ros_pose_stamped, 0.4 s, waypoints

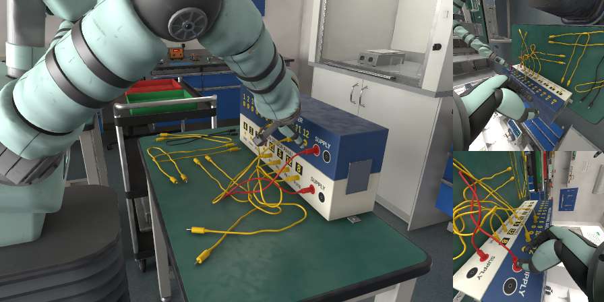R 606 -132 182, 62 -3 -78, 12 99 5, 8, tips 13 24 104, 13 54 105, 5 36 62. L 463 349 402, 64 28 -71, 0 93 37, 8, tips 12 -25 104, 13 -54 105, 6 -37 63. Base. Camera 218 -733 458, 31 87 -39, 94 -34 -1
right_pose: {position: {x: 0.6056, y: -0.1315, z: 0.1820}, orientation: {x: 0.063, y: 0.941, z: 0.004, w: 0.331}}
right_gripper: {position: 0.0085}
right_thumb: {thumb_x: 0.0127, thumb_y: 0.0242, thumb_z: 0.1042}
right_index: {index_x: 0.0131, index_y: 0.0541, index_z: 0.1049}
right_middle: {middle_x: 0.0053, middle_y: 0.0365, middle_z: 0.0624}
left_pose: {position: {x: 0.4627, y: 0.3492, z: 0.4021}, orientation: {x: 0.065, y: 0.923, z: 0.177, w: 0.336}}
left_gripper: {position: 0.0079}
left_thumb: {thumb_x: 0.0124, thumb_y: -0.0251, thumb_z: 0.1042}
left_index: {index_x: 0.0129, index_y: -0.0545, index_z: 0.1052}
left_middle: {middle_x: 0.0055, middle_y: -0.0367, middle_z: 0.0625}
base: {forward: 0.0000, left: 0.0000, turn_left: 0.000}

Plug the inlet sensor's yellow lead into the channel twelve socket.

right_pose: {position: {x: 0.5800, y: -0.1319, z: 0.2094}, orientation: {x: -0.048, y: 0.946, z: 0.036, w: 0.320}}
right_gripper: {position: 0.0083}
right_thumb: {thumb_x: 0.0126, thumb_y: 0.0237, thumb_z: 0.1041}
right_index: {index_x: 0.0130, index_y: 0.0540, index_z: 0.1049}
right_middle: {middle_x: 0.0053, middle_y: 0.0365, middle_z: 0.0625}
left_pose: {position: {x: 0.4625, y: 0.3492, z: 0.4021}, orientation: {x: 0.065, y: 0.923, z: 0.177, w: 0.336}}
left_gripper: {position: 0.0083}
left_thumb: {thumb_x: 0.0124, thumb_y: -0.0245, thumb_z: 0.1046}
left_index: {index_x: 0.0127, index_y: -0.0542, index_z: 0.1054}
left_middle: {middle_x: 0.0052, middle_y: -0.0366, middle_z: 0.0618}
